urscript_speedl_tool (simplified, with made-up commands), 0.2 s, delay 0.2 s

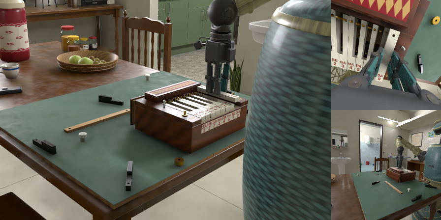R 172 364 1143, 0 100 0, 70 0 72, 22. Base. Camera 508, 1 36 93, 100 -3 0

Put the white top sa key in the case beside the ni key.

speedl(in_tool([-0.004, -0.003, 0.018, 0.00, 0.00, 0.00]), a=5)
rq_move(219)
set_base([0.000, 0.000, 0.00])
